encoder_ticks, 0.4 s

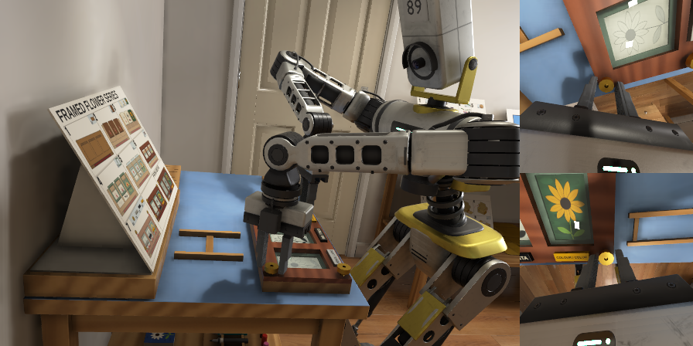R joints 118 31 -121 131 -80 63 93, 304 -101 51, 0 0 -100, -4 -100 0, 32. L joints 100 33 -108 82 -80 79 -89, 515 178 52, 0 0 -100, -70 71 0, 32. Torso joints 287. Base. Camera 783 739 403, -36 -89 -28, -93 34 10
3391,2401,675,3533,1134,2770,3107,32,3190,2427,820,2985,1141,2951,1040,32,287,0,0,2048

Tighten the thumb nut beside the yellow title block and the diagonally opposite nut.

3358,2413,707,3531,1118,2802,2514,32,3209,2421,787,2982,1164,2933,1634,32,287,0,0,2048
